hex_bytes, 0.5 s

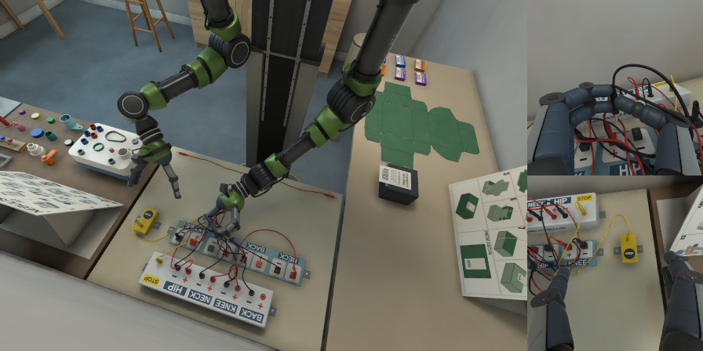R -291 667 353, -15 80 -57, -96 2 28, 126, tips 0 -75 145, 12 74 147, -12 74 147. L -99 686 219, -33 -6 -94, -89 35 29, 1, tips 0 7 126, 12 -12 132, -12 -9 131. Base. Camera 810, 5 85 52, 100 -6 0

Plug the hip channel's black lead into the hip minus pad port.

80480B8008008008000008008008008008008008008008006C48738F092B6E2521FFF8008008008008008008008008007FF7FD7FD
